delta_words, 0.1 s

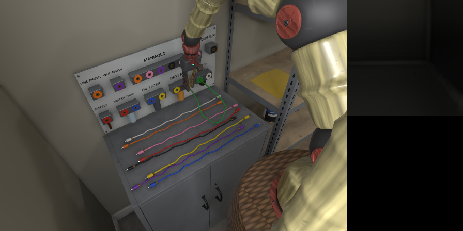R 11 626 887, -9 99 13, 86 1 51, 23. Base. Camera 781, -8 68 73, 99 11 0

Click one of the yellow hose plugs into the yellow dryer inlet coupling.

R right 5 up 16 near 7 tipaway 0 B500500500
